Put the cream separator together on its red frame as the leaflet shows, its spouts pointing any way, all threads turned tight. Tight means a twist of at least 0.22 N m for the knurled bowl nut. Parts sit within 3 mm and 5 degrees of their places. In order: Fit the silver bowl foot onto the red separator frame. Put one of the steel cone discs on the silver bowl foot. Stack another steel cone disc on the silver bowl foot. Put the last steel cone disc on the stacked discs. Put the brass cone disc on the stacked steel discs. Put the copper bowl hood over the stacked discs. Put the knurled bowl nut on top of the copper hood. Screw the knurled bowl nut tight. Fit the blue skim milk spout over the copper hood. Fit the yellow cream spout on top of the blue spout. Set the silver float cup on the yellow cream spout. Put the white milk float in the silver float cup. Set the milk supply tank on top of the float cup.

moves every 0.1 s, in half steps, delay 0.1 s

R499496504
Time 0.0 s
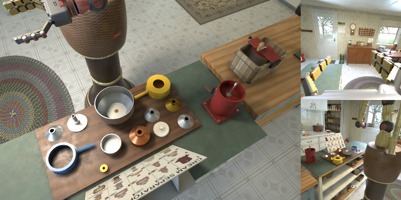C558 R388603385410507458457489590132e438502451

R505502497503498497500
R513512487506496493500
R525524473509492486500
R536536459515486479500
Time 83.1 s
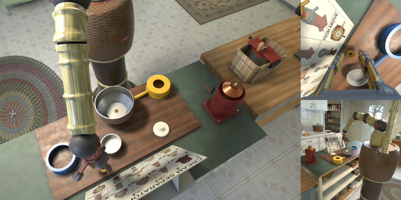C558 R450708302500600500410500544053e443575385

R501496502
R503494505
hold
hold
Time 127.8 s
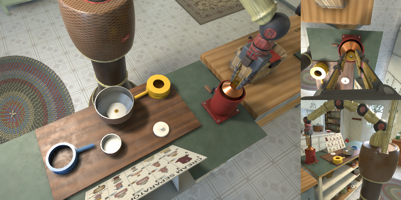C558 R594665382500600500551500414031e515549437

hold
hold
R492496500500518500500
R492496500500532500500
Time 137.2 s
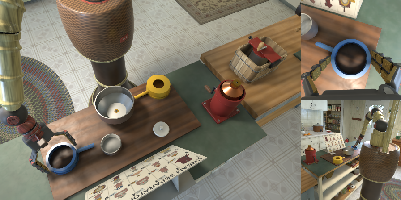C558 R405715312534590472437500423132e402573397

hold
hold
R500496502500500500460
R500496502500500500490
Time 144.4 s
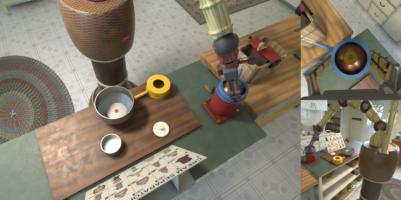C558 R593678382544590497492500400122e505543433

hold
hold
R498498500
hold
hold
hold
R496500501500500500510
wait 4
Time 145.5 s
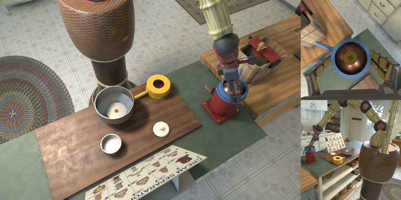C558 R593679382544590497492500400124e505543433

hold
hold
R496494501
hold
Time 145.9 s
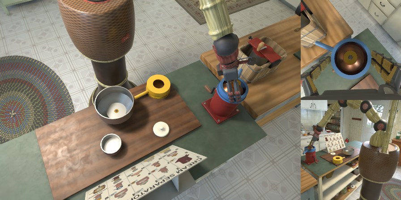C558 R593679382544590497492500400132e505543433

hold
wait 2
R498484501
R498466501
R496442501
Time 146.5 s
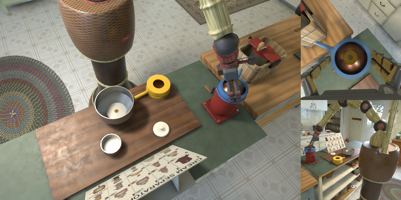C558 R593676382544590497492500400132e504541434

R491426502
R476432505500502500500
R452460513500504502500
R427496522501506502500
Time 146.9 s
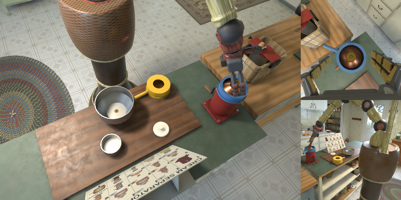C558 R590664383544590496491500400132e499530437

R412520527501508502500
R402534531501508502500
R402538533501506502500
R402540531501506502500
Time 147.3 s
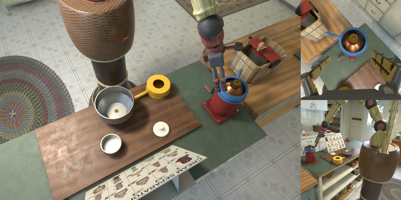C558 R571669389542590494485500401132e491526440

R402542531501508504500
R402542533501508504500
R402540533501508502500
R402540533500508502500
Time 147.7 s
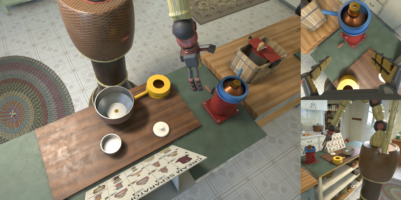C558 R550679395540591492479500402132e482528443

R402540533499508504500
R402542534501508504500
R404542533501508504500
R406544532501508502500
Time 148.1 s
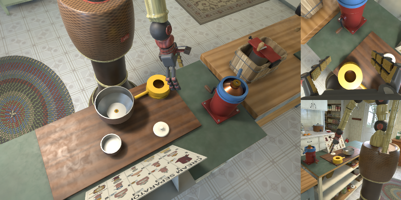C558 R527689403538592489473500404132e470533448

R413548529501506502500
R431550523501506502500
R459546515500504502500
R484532508e504528493
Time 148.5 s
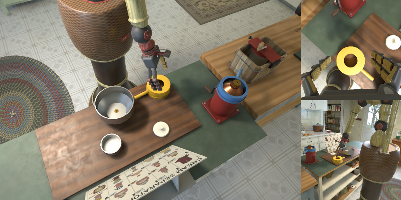C558 R513699407537592489469501405132e462542452

R495512503
R498500500
hold
hold
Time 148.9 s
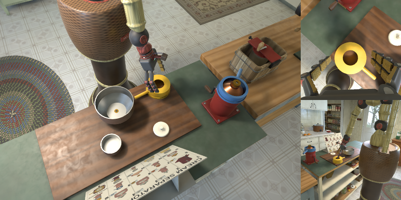C558 R512703408536592488469500405132e463543451

hold
hold
hold
R502496500
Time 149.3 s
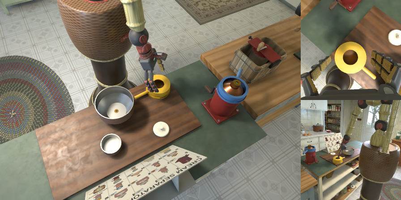C558 R512702408536592488469500405132e463543451

R500496502
hold
hold
R499512504
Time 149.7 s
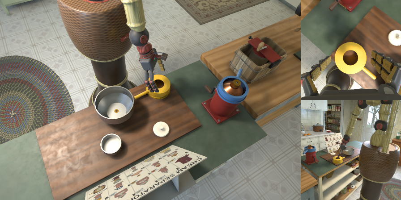C558 R512702408536592488469500405132e463543451

R501528506e515528487
R499540504e518532477
R498544501
R498536500
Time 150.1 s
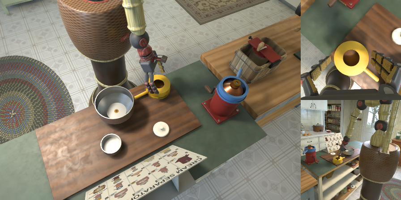C558 R512711408536593488469500405132e465550448

R498522501
R495510503
hold
hold
